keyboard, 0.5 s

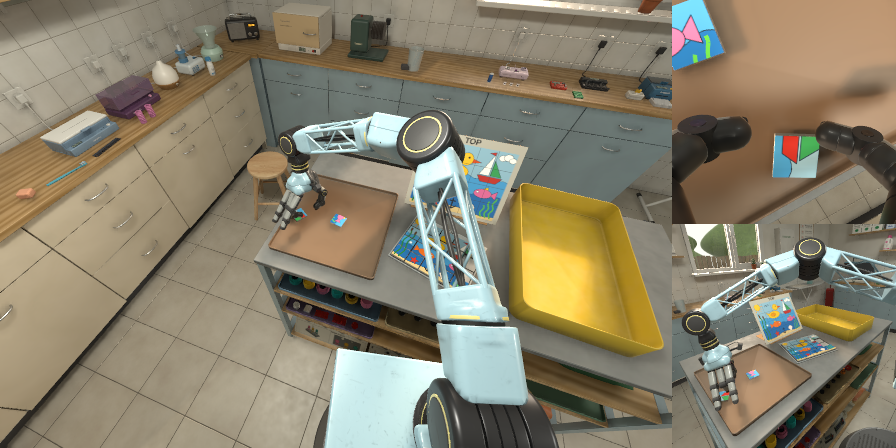R -104 788 695, 10 96 -25, -79 -8 -61, 49, tips 0 -37 159, 30 125 157, 0 35 162, -30 124 157. Base. Camera 844, 0 78 63, 100 0 0

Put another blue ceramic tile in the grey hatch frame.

> a37 f21 w19 e1 j1
